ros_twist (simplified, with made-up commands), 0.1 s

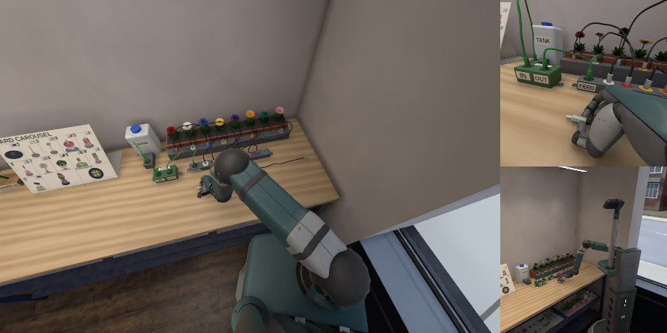R 395 525 -3, -13 58 -80, 95 30 6, 2, tips 18 34 106, 18 58 108, 7 44 68. Base. Head 10 57. Camera 8 184 893, 53 9 -84, 17 -99 0

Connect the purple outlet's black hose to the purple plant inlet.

twist: {linear: {x: 0.008, y: 0.001, z: 0.000}, angular: {x: 0.50, y: 0.33, z: -0.46}}
gripper: {position: 0.001}
thumb: {thumb_x: 0.000, thumb_y: 0.000, thumb_z: 0.000}
index: {index_x: 0.000, index_y: 0.000, index_z: 0.000}
middle: {middle_x: 0.000, middle_y: 0.000, middle_z: 0.000}
cmd_vel: {linear: {x: 0.000, y: 0.000}, angular: {z: 0.00}}
head: {pan: 0.00, tilt: 0.00}
